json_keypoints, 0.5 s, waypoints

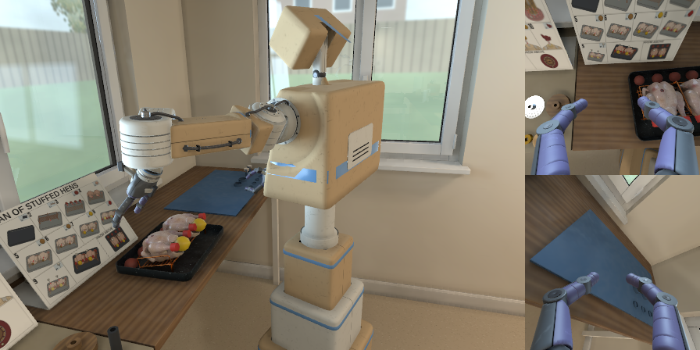R 463 -214 124, 92 7 -38, 34 -63 70, 39, tips 0 -28 146, 0 28 147. L 358 461 255, 52 17 -83, 32 -95 0, 75, tips 0 46 146, 0 -46 147. Base. Camera -463 961 659, 55 -77 -32, -82 -58 -3
{"right": {"points": [352.5, -223.2, 169.4, 453.3, -195.7, 103.3, 473.2, -233.2, 144.9], "thumb": [0.0, -28.0, 145.6], "index": [0.0, 28.0, 146.6]}, "left": {"points": [295.2, 440.6, 355.4, 373.3, 416.3, 255.4, 342.6, 506.6, 255.0], "thumb": [0.0, 46.3, 146.3], "index": [0.0, -45.7, 146.7]}, "base": [0.0, 0.0, 0.000]}

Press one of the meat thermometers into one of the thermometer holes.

{"right": {"points": [404.2, -314.9, 199.8, 502.7, -309.0, 125.3, 504.7, -364.3, 147.4], "thumb": [0.0, -27.2, 145.6], "index": [0.0, 27.6, 146.5]}, "left": {"points": [297.8, 440.1, 363.4, 375.4, 416.5, 262.9, 344.3, 506.9, 263.2], "index": [0.0, -46.1, 146.2]}, "base": [0.0, 0.1, 0.000]}
